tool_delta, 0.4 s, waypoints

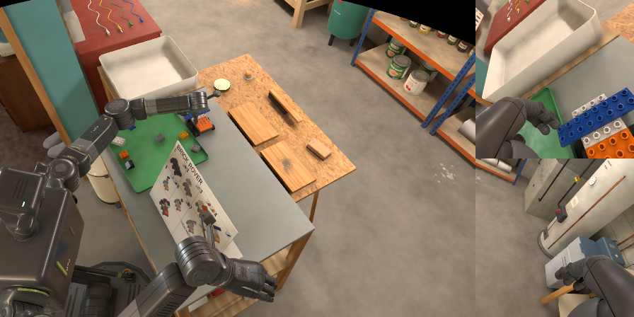R 65 852 252, 0 100 0, 100 0 3, 96, tips 15 -12 123, 21 106 124, 4 106 125, -13 107 122, -28 104 102. L -144 1204 1087, 0 100 1, 60 1 -80, 69, tips 15 -6 124, 24 -89 125, 6 -91 125, -10 -40 66, -22 -38 60. Base. Camera 1298, 5 81 58, 100 -6 0

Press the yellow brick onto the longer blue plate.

R500501500 L451517541500499486480t500491500i500512500m500514500r500500500l500500500 B500500500
